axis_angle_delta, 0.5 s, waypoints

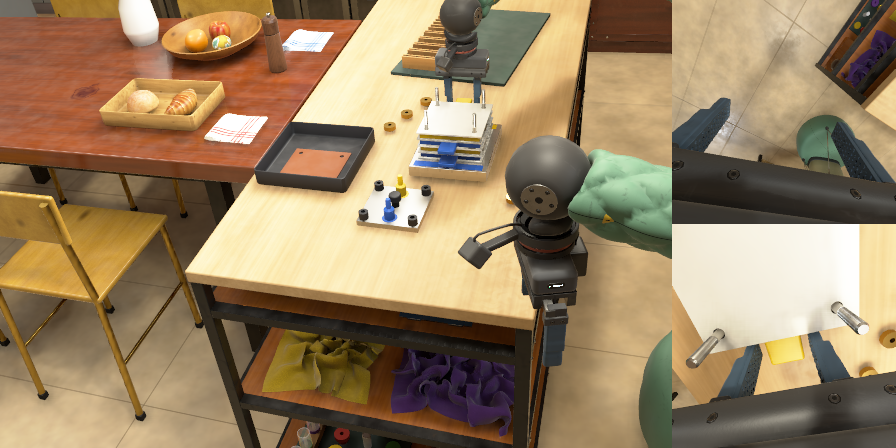R 671 -305 93, 0 0 -100, 94 -34 0, 50. L 692 559 261, 0 0 -100, 0 -100 0, 110. Base. Camera 859 1207 927, 8 -80 -60, -99 0 -13

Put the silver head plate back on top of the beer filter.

right position: 0.5 0.7 5.0; rotation: -0.07 0.05 -1.00 2.4
left position: 0.0 -0.1 0.0; rotation: 0.99 -0.11 -0.01 0.1
base: 0.0 0.0 0.0
